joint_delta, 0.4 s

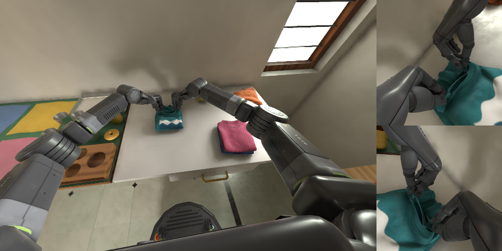R joints 72 18 -72 61 70 -47 9, 643 -20 879, -1 16 -99, 83 54 8, 0, tips 15 40 125, 22 51 126, 2 49 125, -13 47 122, -27 49 109. L joints 69 24 -68 66 71 -49 5, 639 73 877, 0 -17 -99, -83 54 -9, 0, tips 16 -43 126, 23 -54 127, 3 -51 127, -13 -47 122, -28 -49 109. Torso joints 295. Base. Head -8 48. Camera 91 -11 1381, 63 -9 -77, -14 -99 1

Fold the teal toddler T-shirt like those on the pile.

R502482506460513505469500t506543473i497474486m504488493r500500500l500501500 L505483505462512503473501t506453472i495530486m502516492r500499500l500500500 B500500500
